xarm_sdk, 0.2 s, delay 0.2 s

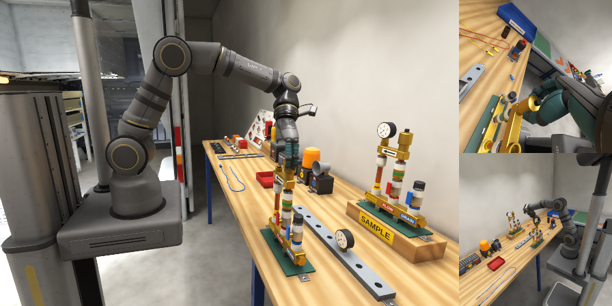R 459 -106 259, 1 1 -100, -38 -93 -1, 25, tips 12 20 104, 21 57 105, 5 58 105. Base. Camera 188 -637 447, 20 94 -27, 98 -21 -1
arm.set_servo_cartesian([459.3, -106.5, 259.3, -179.1, -0.3, -22.1])
arm.set_gripper_position(260)
arm.move_thumb(12.5, 20.3, 104.3)
arm.move_index(20.6, 57.4, 105.4)
arm.move_middle(5.0, 57.6, 105.0)
base.move(0.0, 0.0, 0.0)

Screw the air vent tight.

arm.set_servo_cartesian([460.4, -106.4, 260.1, -180.0, 0.2, -50.0])
arm.set_gripper_position(269)
arm.move_thumb(12.8, 19.1, 104.3)
arm.move_index(20.7, 58.8, 105.5)
arm.move_middle(5.0, 58.7, 105.1)
base.move(0.1, -0.1, 0.0)
